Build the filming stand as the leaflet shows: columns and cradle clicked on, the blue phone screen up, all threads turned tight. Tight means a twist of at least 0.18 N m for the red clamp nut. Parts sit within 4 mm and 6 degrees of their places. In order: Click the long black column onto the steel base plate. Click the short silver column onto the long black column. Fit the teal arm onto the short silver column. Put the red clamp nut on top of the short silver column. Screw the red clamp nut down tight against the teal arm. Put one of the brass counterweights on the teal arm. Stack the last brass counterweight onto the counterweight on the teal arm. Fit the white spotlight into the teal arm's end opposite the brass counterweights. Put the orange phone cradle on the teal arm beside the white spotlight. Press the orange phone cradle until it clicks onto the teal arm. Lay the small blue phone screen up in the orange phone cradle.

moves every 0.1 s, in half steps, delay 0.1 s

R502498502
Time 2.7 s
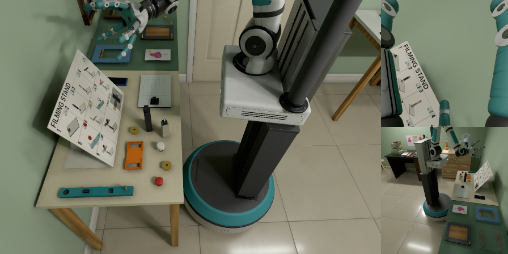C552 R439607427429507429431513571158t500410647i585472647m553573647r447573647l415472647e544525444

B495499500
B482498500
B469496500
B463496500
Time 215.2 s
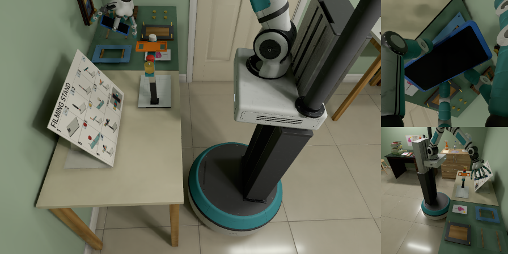C552 R428641505458588521503478597060t500463647i589471645m521531646r478531646l411471645e534536452

R579452455490500473500
R585472450488500467500
R589490446486500465500t500518493m497485496
R590506444486500463500
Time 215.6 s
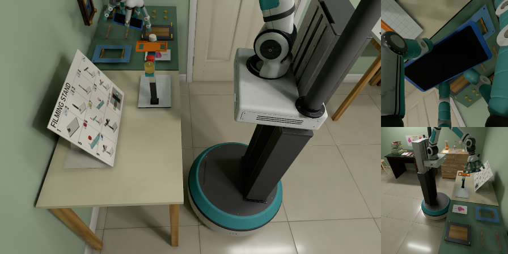C552 R446635495478596514498485599060t500463647i589471645m521531646r478531646l411471645e543530446

R589518446488500465500
R579534453490500471500
R568548461493500480500
R542552475497500488500
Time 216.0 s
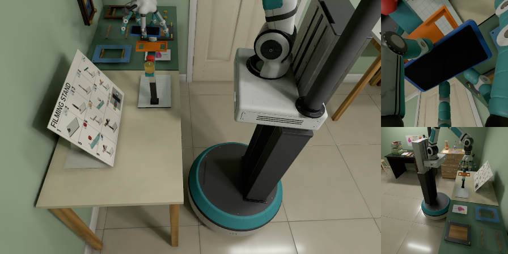C552 R463642485498600507496493600060t500462647i589471645m522531646r478531646l411471645e545529444

R519544489
R506526498m498485496r503485496
hold
hold
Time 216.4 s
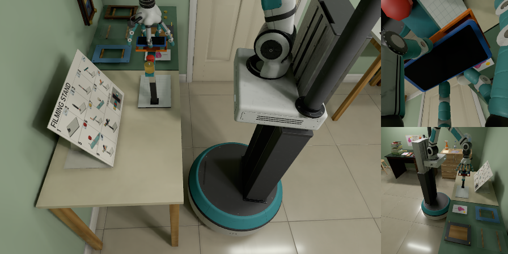C552 R465648483500600507496493600060t500462647i589471645m522531646r478531646l411471645e544530444

R504498500
R502500500
R500504502
R500508504502500502500
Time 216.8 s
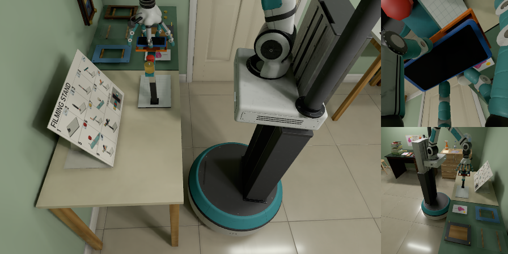C552 R465649483500600507496493600060t500462647i589471645m522530646r478530646l411471645e543530445

R502508504
R502508502502500500500
R502508500
R502508500
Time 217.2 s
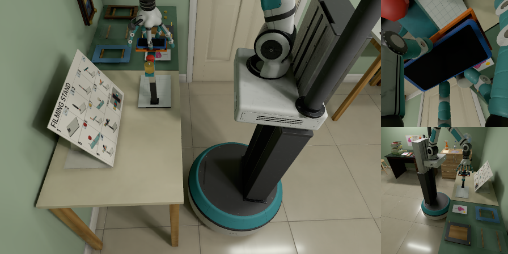C552 R465651484500600508496492600060t500462647i589471645m522530646r478530646l411471645e542530445

R502506500
R502506502m498485495r502485495
R502506502
R502508502
